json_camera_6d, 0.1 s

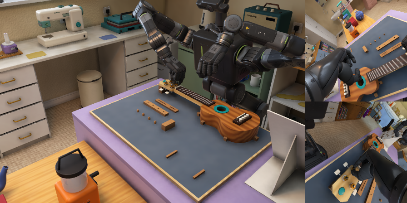R 119 -92 1329, 1 85 52, 86 26 -44, 2, tips 15 34 124, 16 57 126, 6 45 63, -10 43 56, -22 42 51. L 219 -98 1113, 0 86 51, 77 -33 55, 10, tips 17 -29 106, 17 -65 108, 6 -43 74, -10 -40 66, -21 -39 59. Base. Camera 686, -1 -86 -51
{"right": {"position": [0.119, -0.092, 1.329], "rotation": [0.517, -0.447, 0.730, 0.856, 0.263, -0.445], "gripper": 0.002, "thumb": [0.015, 0.034, 0.124], "index": [0.016, 0.057, 0.126], "middle": [0.006, 0.045, 0.063], "ring": [-0.010, 0.043, 0.056], "little": [-0.022, 0.042, 0.051]}, "left": {"position": [0.219, -0.098, 1.113], "rotation": [-0.643, -0.388, 0.660, 0.766, -0.331, 0.552], "gripper": 0.010, "thumb": [0.017, -0.029, 0.106], "index": [0.017, -0.065, 0.108], "middle": [0.006, -0.043, 0.074], "ring": [-0.010, -0.040, 0.066], "little": [-0.021, -0.039, 0.059]}, "base": [0.000, 0.000, 0.000]}

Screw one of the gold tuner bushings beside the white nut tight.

{"right": {"position": [0.119, -0.092, 1.329], "rotation": [0.757, -0.336, 0.560, 0.653, 0.380, -0.655], "gripper": 0.000, "thumb": [0.017, 0.049, 0.119], "index": [0.019, 0.041, 0.120], "middle": [0.006, 0.045, 0.063], "ring": [-0.010, 0.042, 0.056], "little": [-0.022, 0.042, 0.051]}, "left": {"position": [0.219, -0.098, 1.112], "rotation": [-0.644, -0.388, 0.660, 0.765, -0.331, 0.552], "gripper": 0.010, "thumb": [0.017, -0.029, 0.106], "index": [0.017, -0.065, 0.108], "middle": [0.006, -0.044, 0.074], "ring": [-0.010, -0.040, 0.066], "little": [-0.022, -0.039, 0.059]}, "base": [0.000, 0.000, 0.000]}
